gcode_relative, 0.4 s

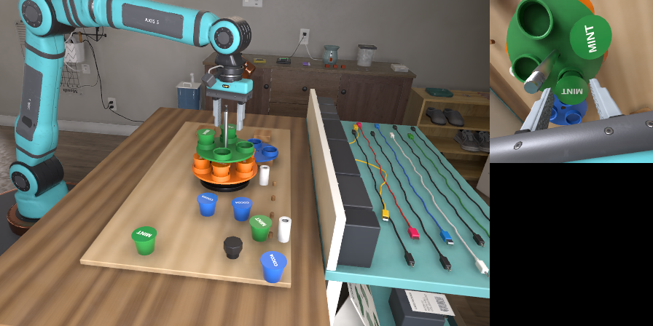R 776 -242 156, 0 0 -100, -94 34 0, 53. Camera 820 -1137 492, 0 89 -45, 100 2 4

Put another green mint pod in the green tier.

G91 G1 X-6.7 Y-64.9 Z34.8 A0.1 B-0.1 C-6.5 S58.3
